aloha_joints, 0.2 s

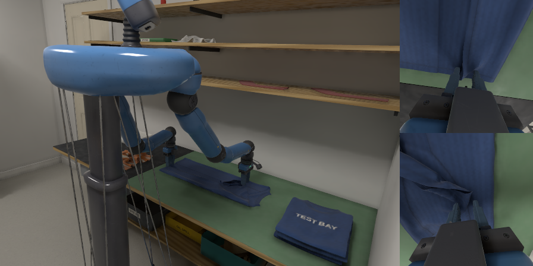R joints 2 35 53 0 -84 -92, 642 -238 37, 5 -1 -100, 100 0 5, 32. L joints 7 17 79 0 -97 -98, 538 274 31, -1 -1 -100, -100 1 1, 32. Torso joints 726. Base. Camera -643 -837 758, 77 57 -30, 60 -80 4
[0.128, 0.302, 1.385, 0.005, -1.692, -1.705, 0.34, 0.039, 0.603, 0.919, -0.003, -1.474, -1.609, 0.34, 0.726, 0.000, 0.000, 0.000]

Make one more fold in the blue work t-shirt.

[0.126, 0.326, 1.354, 0.005, -1.685, -1.703, 0.34, 0.035, 0.615, 0.902, -0.003, -1.434, -1.604, 0.34, 0.726, 0.000, 0.000, 0.000]
